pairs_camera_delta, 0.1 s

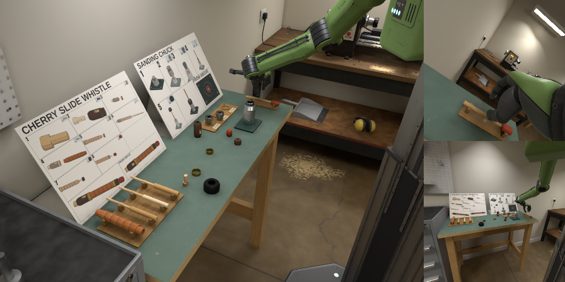R 203 -217 1563, 12 66 74, 44 -70 56, 24, tips 15 27 124, 24 66 125, 6 67 125, -9 40 66. Base. Camera 741, 2 -84 -55

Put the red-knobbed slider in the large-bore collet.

position x=+0 y=+0 z=+0 rotation rx=+0.1 ry=+0.1 rz=-0.1 grip=-1 thumb thumb_x=-1 thumb_y=+0 thumb_z=+0 index index_x=+0 index_y=+0 index_z=+0 middle middle_x=+0 middle_y=+0 middle_z=+0 ring ring_x=+0 ring_y=+0 ring_z=+0 | base forward=+0 left=+0 turn_left=+0.0
